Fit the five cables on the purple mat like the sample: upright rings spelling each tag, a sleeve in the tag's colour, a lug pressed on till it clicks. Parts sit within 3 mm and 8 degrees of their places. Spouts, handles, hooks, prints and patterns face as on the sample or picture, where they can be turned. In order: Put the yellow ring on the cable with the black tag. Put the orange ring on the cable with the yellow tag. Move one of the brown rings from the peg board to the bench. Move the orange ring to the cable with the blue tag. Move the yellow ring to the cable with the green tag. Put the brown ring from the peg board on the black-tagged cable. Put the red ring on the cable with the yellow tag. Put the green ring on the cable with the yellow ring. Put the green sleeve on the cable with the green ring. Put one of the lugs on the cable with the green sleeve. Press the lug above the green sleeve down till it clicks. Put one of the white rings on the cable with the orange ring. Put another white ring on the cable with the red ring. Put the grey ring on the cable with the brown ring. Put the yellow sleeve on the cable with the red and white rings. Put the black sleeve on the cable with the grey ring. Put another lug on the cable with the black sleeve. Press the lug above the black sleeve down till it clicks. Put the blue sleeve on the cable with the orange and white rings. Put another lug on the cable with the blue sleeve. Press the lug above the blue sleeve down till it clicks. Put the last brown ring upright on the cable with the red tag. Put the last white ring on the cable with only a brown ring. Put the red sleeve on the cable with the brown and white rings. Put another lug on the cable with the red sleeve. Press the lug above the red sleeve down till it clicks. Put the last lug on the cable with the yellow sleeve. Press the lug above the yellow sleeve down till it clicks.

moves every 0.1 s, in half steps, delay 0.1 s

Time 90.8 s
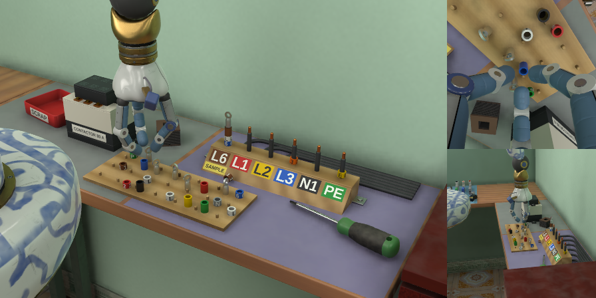C529 R468615467501600500402501520018t500483646i515509646m485509647e456481430

R471518507501496502500
hold
R500500500
hold
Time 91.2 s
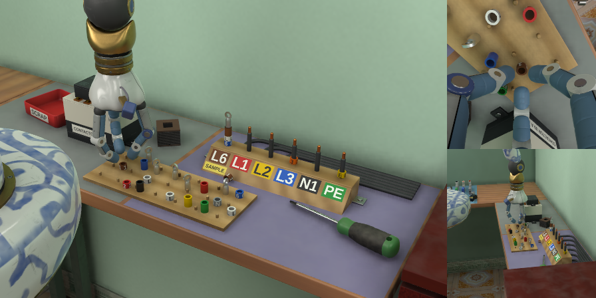C529 R461619468500600500401500516018t500483646i515509646m485509647e453483434

R500502500
R501510497500502500500
R501518497
R500520500500502500500
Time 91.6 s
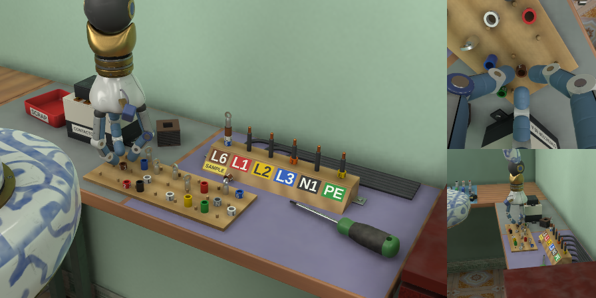C529 R461620468500600500401500517018t500483646i515509646m485509647e453484434

R500518500
R500510500
R500504500
hold
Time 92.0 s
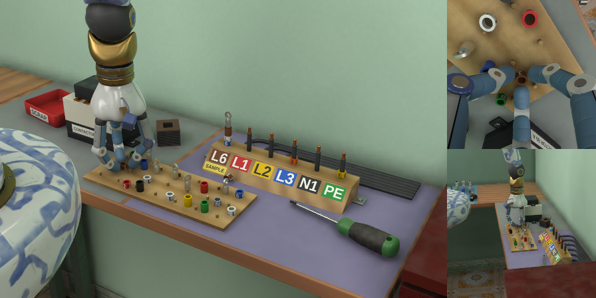C529 R461623468500600500402500518018t500483646i515509646m485509647e454486436

hold
Rt500502500i498499500m502498500
Rt500504500i496497500m504497500
Rt500504500m504497500
Rt500504500i496497500m505498500
Rt500501500i499500500m501500500
Ri498499499m502499499
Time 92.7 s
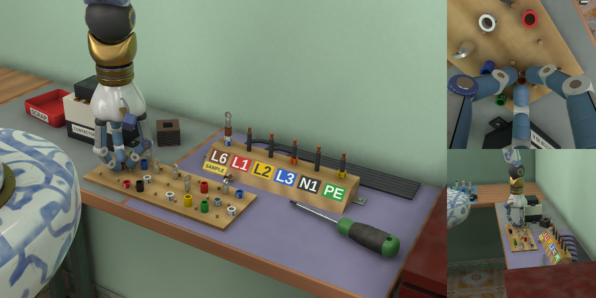C529 R461623468500600500402500518010t500487647i512507647m489506647e454486436

hold
R500498500
R500496500i499499499m501499499
R500490500
R502484499t500501499
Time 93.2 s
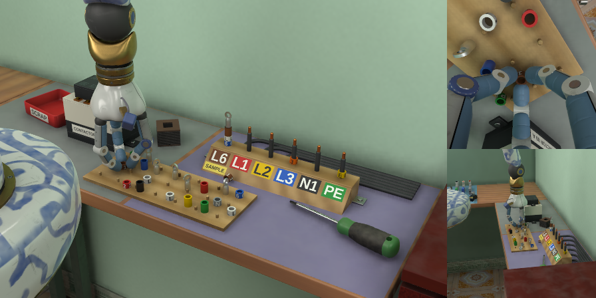C529 R461623468500600500402500518011t500486647i512507647m489506647e454486436

R514472496500504500500
R532462494500510500500e504476476
R556460491500520500500e515476471
R573464489500530500500
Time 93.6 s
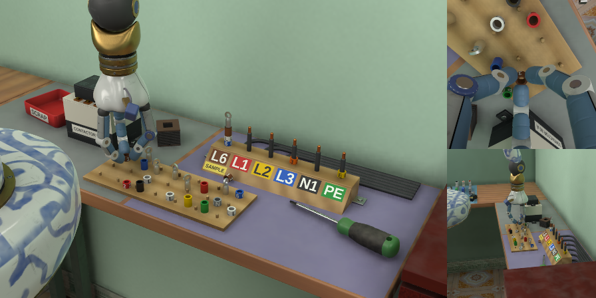C529 R464618467500600500402500521011t500486646i512507647m488506647e454482433

R584468487500536500500
R586474486500540500500
R586478486499540498500
R586480486499538498500
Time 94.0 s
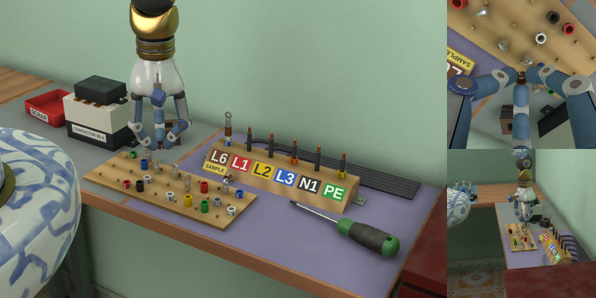C529 R480611465500600500410500544011t500486646i512507647m488506647e460479427

R586482486500538500500
R587484485500538500500
R587486485500538500500
R586488486500538500500
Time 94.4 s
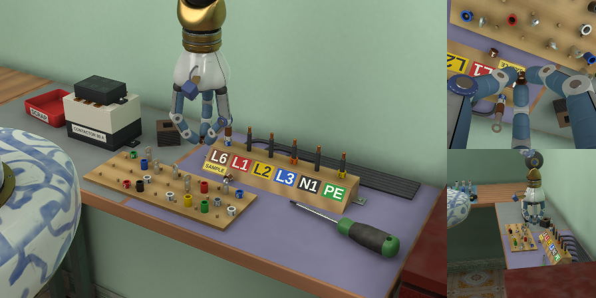C529 R498607462500600500426500567011t500486646i512507647m488506647e467480423

R586488486499538498500
R586488486499538498500
R587490485500538500500
R587492485500538500500
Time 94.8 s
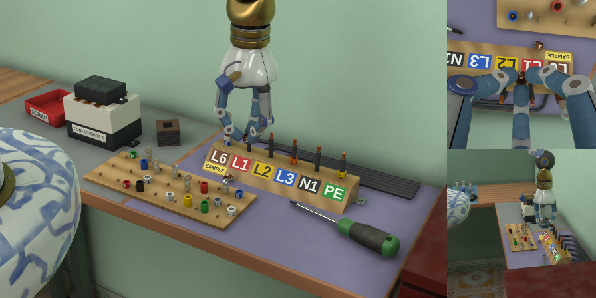C529 R516605459500600500447500585011t500486646i512507647m488506647e474484422

R589492484499538498500
R587494485501536497500
R577500487502526499500
R560504490502516499500
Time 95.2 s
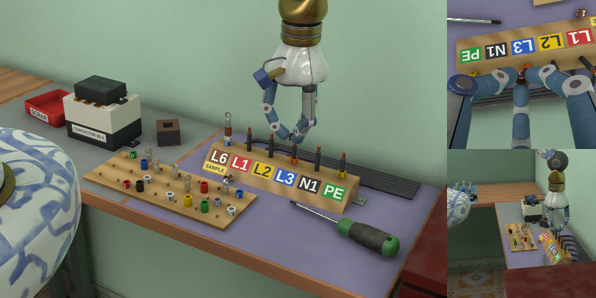C529 R534603456500600499471500596011t500486646i512507647m488506647e481490421

R535504495
hold
hold
hold
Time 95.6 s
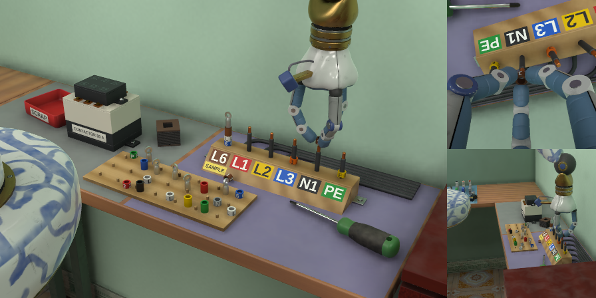C529 R542604455500600500478500598011t500486646i512507647m488506647e485495420

R498504501
R498508501
R498512501
R500510500e499510510
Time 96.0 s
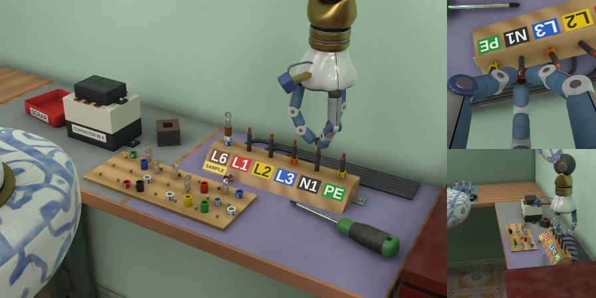C529 R542604455500600500478500598011t500486646i512507647m488506647e485495421

R500506500
hold
hold
Rt500502499i498498499m503499499
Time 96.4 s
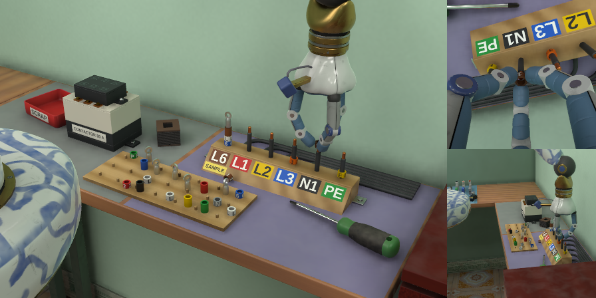C529 R542606455500600500478500597010t500486646i512506646m489506647e485496422

Rt500505498i494496497m507497497
Rt500507497i491495495m510495495
R500502500t500507497i491495495
R500510500500498500500
R500518500500496500500
R500530500500494500500t500508496i491494495m510494494
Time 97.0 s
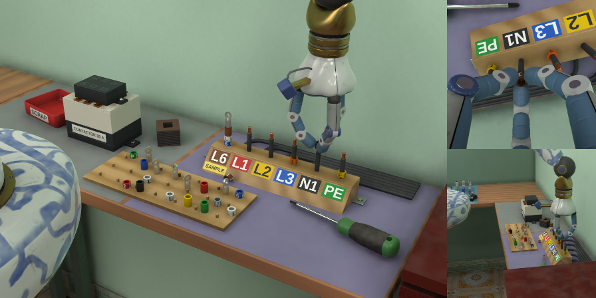C529 R542607455500600500477500597008t500488646i511506646m490506646e485496422

R500536500500494500500t500509496i489494494m511493493
R500540500500494500500t500510495i488493493m512493492
R500536500m512493493
R498530501500498500500
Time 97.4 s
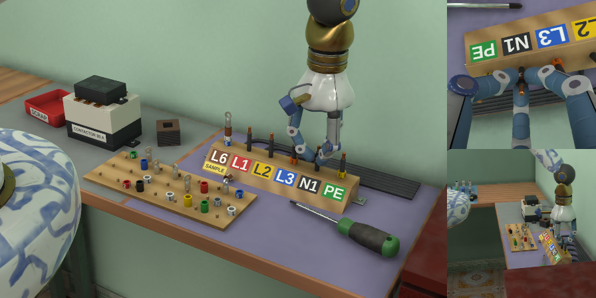C529 R542613455500600500473500596007t500488646i511506646m490505645e487500423

R498522501
hold
R500506500
hold
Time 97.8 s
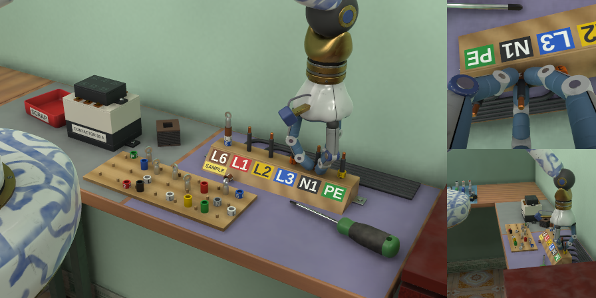C529 R542617455500600500473500596008t500488646i511506646m490505646e488503423

hold
R500498500t500505498i494496497m506496497
R500496500t500501500i499500500m501500500
R500496500t500499500i501500500m499500500
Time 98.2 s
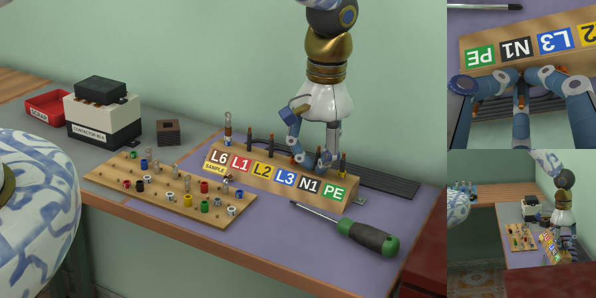C529 R542616455500600500473500596008t500488646i511506646m489506646e488503423

Rt500498500i501501500m499501500
Rt500498499i502501499m498501499
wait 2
Rt500499500i501501500m499501500
R500488500t500499501i501501501m499501501
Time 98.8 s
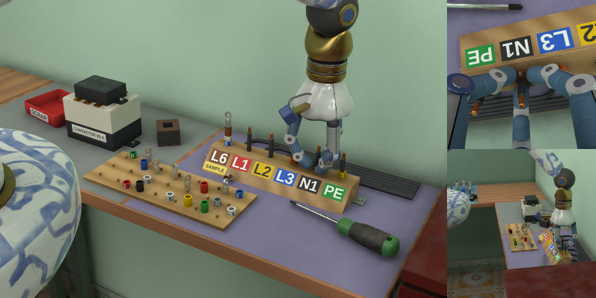C529 R542616455500600500473500596014t500485645i513507645m487507646e488502423

R500464500t500498501i501501501m499501501
R498444501m499501501
R498434501
R484444501
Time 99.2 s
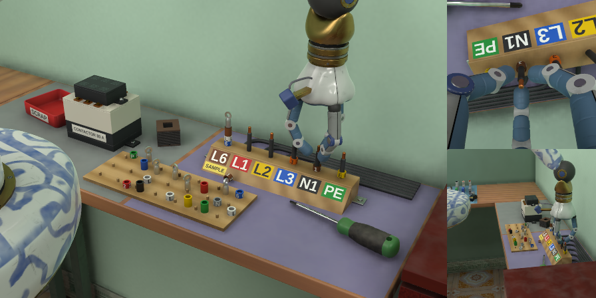C529 R542608455500600500473500596017t500483646i514508646m486508647e486498422

R458468498
R430490497
R408504497498498501500m499500500
R395510498
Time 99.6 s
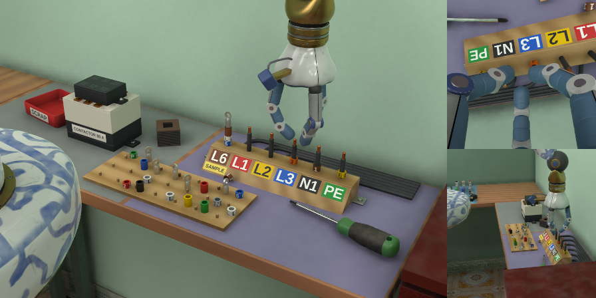C529 R532603455501600500473500596017t500483646i514508646m486508647e480490420

R393514499
R395518498500498500500
R395520498
R394522497499498503500
